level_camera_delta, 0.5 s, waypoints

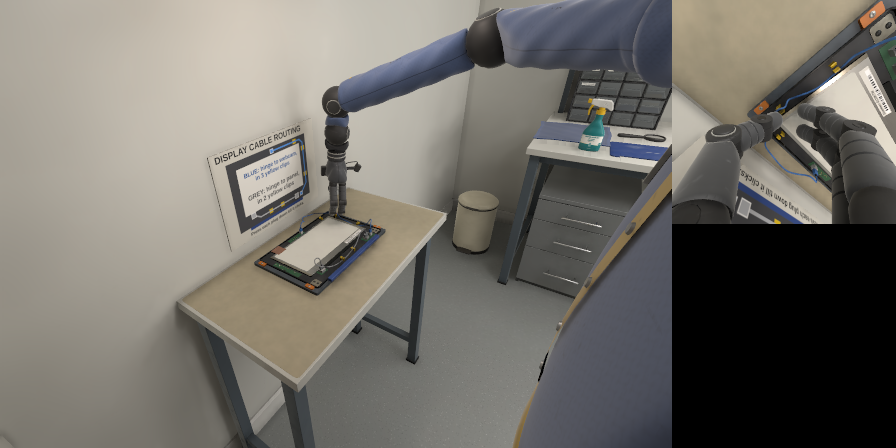R -33 587 1071, -8 100 2, 17 3 -99, 18, tips 0 -13 177, 15 27 178, -15 28 178. Base. Camera 1468, -3 52 85, 100 5 0

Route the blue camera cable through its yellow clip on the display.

R497501497513510484499i500500500m500500500 B500500500
